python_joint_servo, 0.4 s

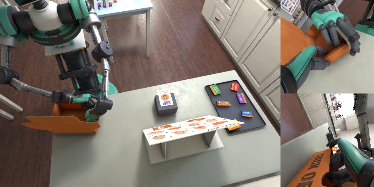R joints 63 23 -77 83 95 -27 -75, 528 126 55, 47 39 -79, -22 92 32, 86, tips 15 -4 124, 23 97 126, 6 97 125, -10 40 67, -21 40 59. L joints 71 11 -41 34 75 -90 -96, 608 123 48, 7 4 -100, 27 96 6, 16, tips 16 -46 124, 24 -77 125, 6 -77 124, -10 -44 57, -22 -42 52. Torso joints 255. Base. Camera 1029 304 927, -50 11 -86, 28 96 -4
right.servo_j([1.092, 0.396, -1.338, 1.445, 1.655, -0.464, -1.313])
right.gripper.move(0.086)
right.move_thumb(0.015, -0.004, 0.124)
right.move_index(0.023, 0.097, 0.126)
right.move_middle(0.006, 0.097, 0.125)
right.move_ring(-0.010, 0.040, 0.067)
right.move_little(-0.021, 0.040, 0.059)
left.servo_j([1.241, 0.195, -0.721, 0.591, 1.310, -1.567, -1.669])
left.gripper.move(0.016)
left.move_thumb(0.016, -0.046, 0.124)
left.move_index(0.024, -0.077, 0.125)
left.move_middle(0.006, -0.077, 0.124)
left.move_ring(-0.010, -0.044, 0.057)
left.move_little(-0.022, -0.042, 0.052)
torso.move(0.255)
base.move(0.000, 0.000, 0.000)

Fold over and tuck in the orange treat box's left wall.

right.servo_j([1.086, 0.344, -1.329, 1.377, 1.669, -0.471, -1.349])
right.move_index(0.023, 0.098, 0.126)
right.move_little(-0.022, 0.040, 0.059)
left.servo_j([1.254, 0.172, -0.727, 0.513, 1.301, -1.548, -1.700])
left.gripper.move(0.001)
left.move_thumb(0.020, -0.081, 0.103)
left.move_index(0.022, -0.061, 0.122)
left.move_middle(0.005, -0.061, 0.120)
left.move_ring(-0.010, -0.043, 0.056)
